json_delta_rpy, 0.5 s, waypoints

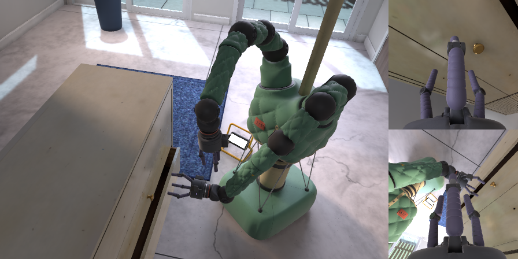R 592 114 833, -11 12 -99, 96 26 -8, 53. L 671 -48 579, 71 -71 0, 31 30 -90, 82. Camera 1100 679 1692, -43 -59 -68, -83 56 5

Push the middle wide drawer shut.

{"done": true}
